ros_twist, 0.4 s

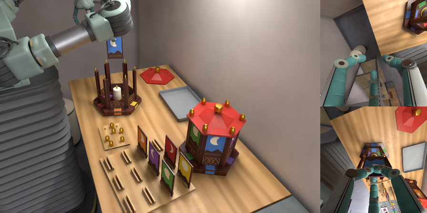R 480 -27 301, -1 -3 -100, 55 -84 2, 0, tips 0 -6 146, 6 3 145, -9 6 146. L 451 222 283, 0 0 -100, 0 -100 0, 43, tips 0 30 147, 25 -15 147, -25 -15 147. Base. Camera 60 -1008 713, 46 66 -60, 83 -55 4

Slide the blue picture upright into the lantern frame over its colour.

right_twist: {linear: {x: 0.001, y: 0.000, z: -0.004}, angular: {x: 0.01, y: 0.00, z: 0.01}}
right_gripper: {position: 0.019}
right_thumb: {thumb_x: 0.000, thumb_y: 0.000, thumb_z: 0.000}
right_index: {index_x: 0.000, index_y: 0.000, index_z: 0.000}
right_middle: {middle_x: 0.000, middle_y: 0.000, middle_z: 0.000}
left_twist: {linear: {x: 0.000, y: 0.000, z: 0.000}, angular: {x: 0.00, y: 0.00, z: 0.00}}
left_gripper: {position: 0.044}
left_thumb: {thumb_x: 0.000, thumb_y: 0.000, thumb_z: 0.000}
left_index: {index_x: 0.000, index_y: 0.000, index_z: 0.000}
left_middle: {middle_x: 0.000, middle_y: 0.000, middle_z: 0.000}
cmd_vel: {linear: {x: 0.000, y: 0.000}, angular: {z: 0.000}}
